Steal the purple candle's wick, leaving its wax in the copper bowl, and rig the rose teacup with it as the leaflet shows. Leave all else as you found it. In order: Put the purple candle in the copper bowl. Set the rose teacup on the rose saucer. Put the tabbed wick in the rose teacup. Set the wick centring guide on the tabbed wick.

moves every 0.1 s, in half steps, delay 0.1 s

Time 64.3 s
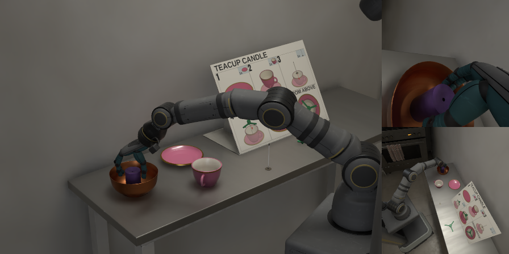C523 R454712653500600501404500528056t513504605i517573605m503573605e552649621

R505454502t500488500i500513500m500513500
R524432505500502500500t500487499i500513499m500514500
R548426510500506500500
R579442516497510499500i500503499
R603466521497512499500
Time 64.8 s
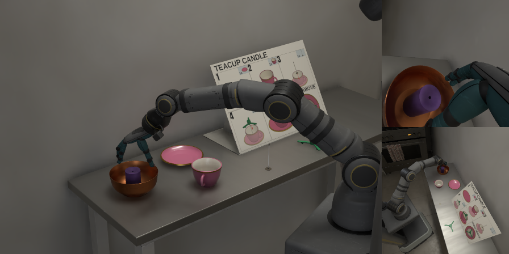C523 R459701654500600501405500530081t513490603i518588605m503589605e556644620

R619488523499514498500
R624498525500516500500
R626502524499516498500
R623504523499516498500
R623504523499514498500
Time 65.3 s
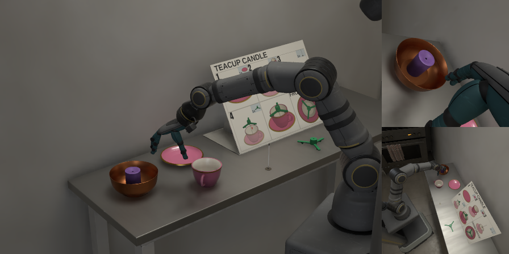C523 R484699659499600500408499540081t513489603i518588604m503590605e574628617

R619508523499514498500
R600514520
R576520515
R544516511499502498500
R520510506
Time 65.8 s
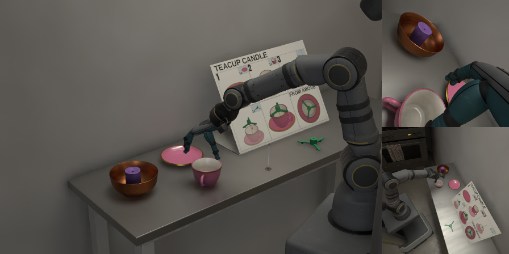C523 R505701662500600500412500547081t513489603i518588604m503590605e590622616

hold
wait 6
R498500501
hold
hold
Rt500499500i500502499
